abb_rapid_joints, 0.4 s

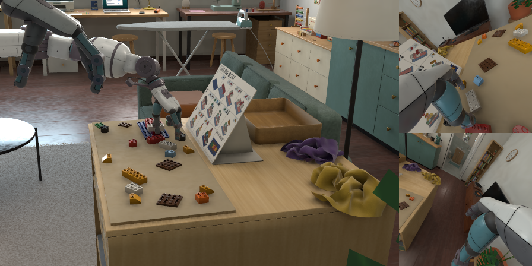R joints 108 66 -47 113 -102 101 -141, 632 -366 486, -1 0 -100, 100 0 -1, 119, tips 21 -14 152, 30 130 154, 6 130 155. L joints 94 68 -82 80 104 -48 -34, 770 502 67, 0 1 -100, -80 60 1, 51, tips 21 -9 153, 21 -107 155, 9 -55 93. Torso joints 490. Base. Camera 909 -1314 736, -1 94 -35, 100 2 2
T_ROB_R: MoveAbsJ [107.8,66.0,-46.8,112.9,-102.2,100.8,-140.6], vmax, fine, tool0;
T_ROB_R: g_MoveTo 119.0;
T_ROB_R: Set_thumb [21.3,-13.6,151.9];
T_ROB_R: Set_index [29.9,129.6,153.6];
T_ROB_R: Set_middle [5.7,130.3,154.5];
T_ROB_L: MoveAbsJ [93.5,68.2,-81.6,80.3,104.4,-48.2,-34.2], vmax, fine, tool0;
T_ROB_L: g_MoveTo 51.2;
T_ROB_L: Set_thumb [21.1,-9.0,153.3];
T_ROB_L: Set_index [21.2,-106.5,154.7];
T_ROB_L: Set_middle [8.6,-54.5,92.6];
Set_torso [490.0];
Set_base [0.0,0.0,0.0];

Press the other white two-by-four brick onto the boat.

T_ROB_R: MoveAbsJ [107.8,66.0,-46.8,112.8,-102.2,100.7,-140.7], vmax, fine, tool0;
T_ROB_R: Set_thumb [21.2,-13.5,151.9];
T_ROB_L: MoveAbsJ [92.5,67.1,-81.8,79.8,103.8,-47.4,-34.2], vmax, fine, tool0;
T_ROB_L: g_MoveTo 51.3;
T_ROB_L: Set_thumb [21.1,-9.1,153.3];
T_ROB_L: Set_middle [8.6,-53.8,92.8];
Set_base [-0.1,-0.1,0.0];
